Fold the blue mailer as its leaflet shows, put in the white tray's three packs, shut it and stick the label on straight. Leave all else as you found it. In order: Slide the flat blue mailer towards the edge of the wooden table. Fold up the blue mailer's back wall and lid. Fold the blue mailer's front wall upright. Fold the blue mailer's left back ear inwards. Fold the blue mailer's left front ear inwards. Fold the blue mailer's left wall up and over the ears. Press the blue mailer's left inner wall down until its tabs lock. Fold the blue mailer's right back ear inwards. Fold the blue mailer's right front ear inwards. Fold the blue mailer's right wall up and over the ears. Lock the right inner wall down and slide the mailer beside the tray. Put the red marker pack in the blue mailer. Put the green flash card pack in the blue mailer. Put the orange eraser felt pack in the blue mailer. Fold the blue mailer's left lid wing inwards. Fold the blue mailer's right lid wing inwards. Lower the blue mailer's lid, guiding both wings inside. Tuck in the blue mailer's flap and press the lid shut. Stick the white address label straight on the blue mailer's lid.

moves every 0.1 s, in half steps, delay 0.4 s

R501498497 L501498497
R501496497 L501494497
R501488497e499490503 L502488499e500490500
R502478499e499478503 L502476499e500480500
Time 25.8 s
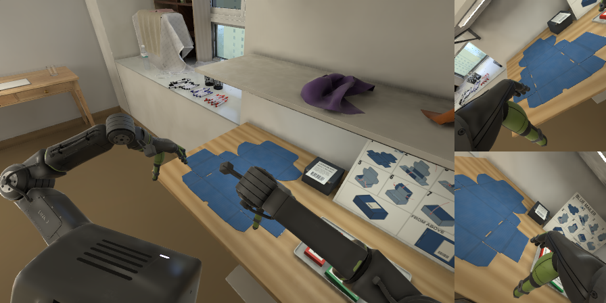C538 R529625340500600500569500573096t515488623i521606624m504606625r487607622l472604602e565593269 L452622381500600500431500427096t515512623i521394624m504394625r487393622l472396602e367604346

R502468499e499466503 L501466497e499470503
R501460497e499458503 L501458497e499462503
R501450497e498454501 L502450499e500454500
R501444497e496452499 L502444499e501450497
R501448497e496454501 L501448497e501454497
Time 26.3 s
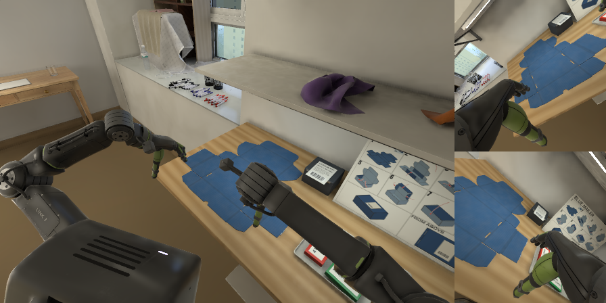C538 R529622341500600500569500573096t515488623i521606624m504606625r487607622l472604602e565591269 L452618381500600500431500427096t515512623i521394624m504394625r487393622l472396602e367601346

R499456498e499458503 L501456496e500460500
R499458498e499460503 L501458497e499462503
R501458497e498458501 L502456499e501460502
R501460497e500460500 L501458497e500462500
R501458497e498460501 L501458497e500462500
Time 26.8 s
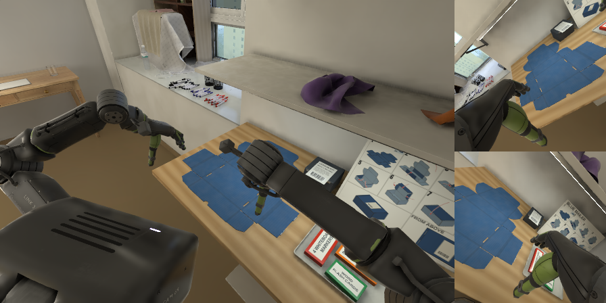C538 R529609340500600500569500573096t515488623i521606624m504606625r487607622l472604602e565579268 L452605381500600500431500427096t515512623i521394624m504394625r487393622l472396602e368588346

R501458497e499460503 L501458497e500464500
R499460498e499460503 L501460497e499464503
R499460498e499460503 L501458497e499462503
R501458497e500458500 L501458497e500462500
R501458497e498458501 L501456497e500460500
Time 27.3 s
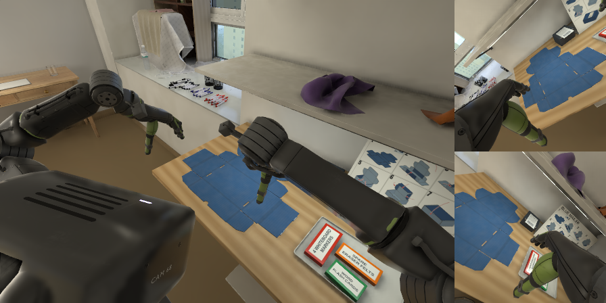C538 R529597340500600500569500573096t515488623i521606624m504606625r487607622l472604602e565568268 L452594381500600500431500427096t515512623i521394624m504394625r487393622l472396602e368577346

R501458497e499460503 L501458496e500462500
R501460496e501460502 L499460496e498464501
R501458496e501458502 L499456498e499462503
R499454498e498456501 L501452497e501458502
R499456498e498458501 L501458497e500460500
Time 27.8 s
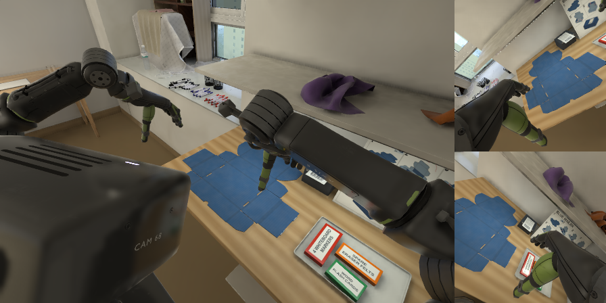C538 R529587341500600500569500573096t515488623i521606624m504606625r487607622l472604602e565556268 L452583381500600500431500427096t515512623i521394624m504394625r487393622l472396602e368566346

R501462496e501462502 L501462496e498466501
R501468496e503464501 L501468496e497470505
R501478496e501474502 L501476496e497480505
R501488497e501488502
hold
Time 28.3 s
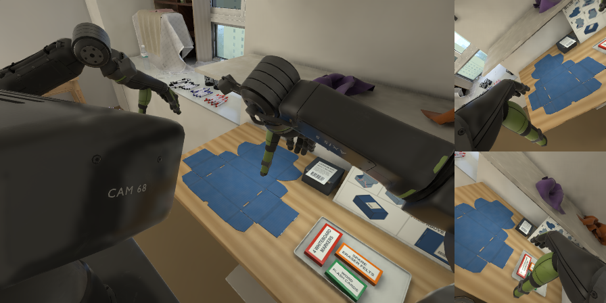C538 R529575341500600500569500573096t515488623i521606624m504606625r487607622l472604602e565545268 L452572381500600500431500427096t515512623i521394624m504394625r487393622l472396602e367555346

R499496496
hold
hold
hold
B499503500
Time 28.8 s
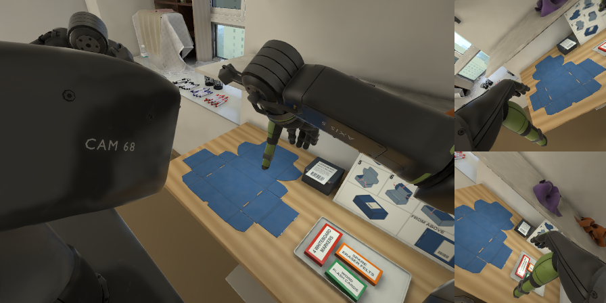C538 R529572341500600500569500573096t515488623i521606624m504606625r487607622l472604602e566540269 L452568381500600500431500427096t515512623i521394624m504394625r487393622l472396602e367550347

B498509499
L497496499 B496517499
B493526498
B491534498
B489540497
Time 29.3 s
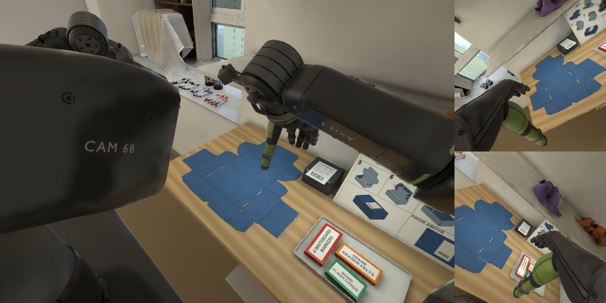C538 R529572341500600500569500573096t515488623i521606624m504606625r487607622l472604602e565540269 L452568381500600500431500427096t515512623i521394624m504394625r487393622l472396602e367550347

B488545497
B487550496
B487553496
B486555496
B486556496
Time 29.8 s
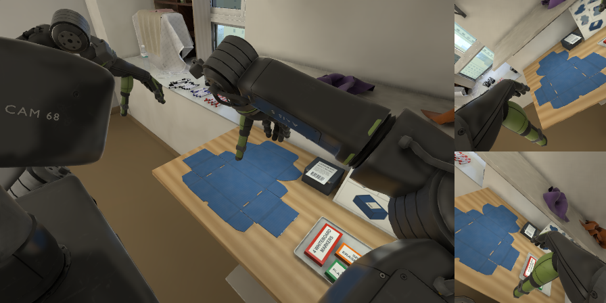C538 R514572349500600500569500572096t515488623i521606624m504606625r487607622l472604602e551539276 L437568390500600500431500428096t515512623i521394624m504394625r487393622l472396602e354550355

B486555496
B487553497
B487549497
B488545497
B490540497
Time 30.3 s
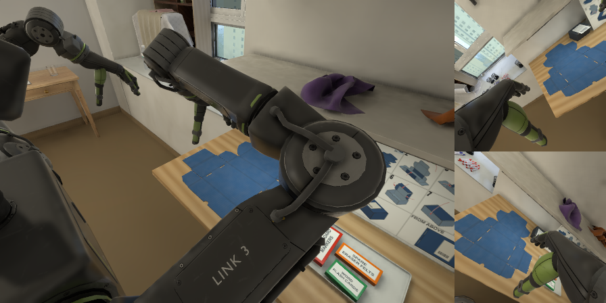C538 R488572364500600500570500571096t515488623i521606624m504606625r487607622l472604602e526539289 L412568406500600500430500429096t515512623i521394624m504394625r487393622l472396602e329550371

L502496495 B492533497
B493526498
B495518499
B497510499
hold
